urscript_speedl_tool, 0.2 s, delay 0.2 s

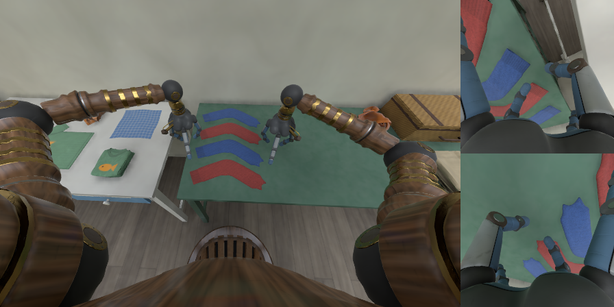R 239 652 510, 1 100 -1, -95 1 32, 50, tips 0 -35 179, 146 0 157, 0 35 179, -146 0 157. L -231 653 543, 0 100 -1, -97 0 -23, 50, tips 0 35 179, 146 0 157, 0 -35 179, -146 0 158. Base. Head 0 56. Camera 1547, 0 83 55, 100 0 0

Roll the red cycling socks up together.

speedl(in_tool([-0.061, 0.184, 0.047, 0.01, -0.03, 0.34]), a=5) # right
rq_move(190) # right
set_thumb([0.000, 0.000, 0.000]) # right
set_index([0.000, 0.000, 0.000]) # right
set_middle([0.000, 0.000, 0.000]) # right
set_ring([0.000, 0.000, 0.000]) # right
speedl(in_tool([-0.108, -0.153, 0.047, 0.00, -0.03, -0.15]), a=5) # left
rq_move(190) # left
set_thumb([0.000, 0.000, 0.000]) # left
set_index([0.000, 0.000, 0.000]) # left
set_middle([0.000, 0.000, 0.000]) # left
set_ring([0.000, 0.000, 0.000]) # left
set_base([0.000, 0.000, 0.00])
set_head([0.00, 0.00])
